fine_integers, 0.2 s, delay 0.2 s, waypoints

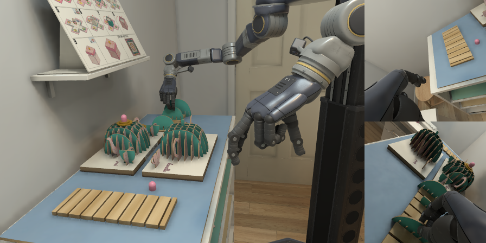R 409 -500 83, 0 0 -100, 41 91 0, 0, tips 15 40 125, 21 54 124, 3 53 122, -10 41 66, -22 39 60. L 434 359 223, 0 -1 -100, -99 17 0, 96, tips 15 12 123, 24 -105 125, 6 -106 126, -10 -40 66, -21 -39 60. Base. Camera 682 744 436, -23 -92 -32, -96 26 -6
40950,-49991,8284,-6515,-30710,9,0,1523,4045,12450,2111,5441,12411,345,5263,12221,-969,4056,6637,-2169,3858,5974,43426,35908,22344,20197,-23999,60,9600,1489,1232,12295,2386,-10461,12470,622,-10622,12555,-970,-4008,6610,-2075,-3901,5971,0,0,0

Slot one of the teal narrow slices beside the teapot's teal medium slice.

40957,-49970,10724,-6525,-30711,1,0,1681,5341,11997,2045,4836,12171,439,4786,11973,-970,4059,6650,-2154,3858,5965,43417,35942,22337,20195,-23997,67,9600,1493,1263,12307,2391,-10601,12453,615,-10609,12578,-975,-4033,6609,-2129,-3901,5976,0,20,0
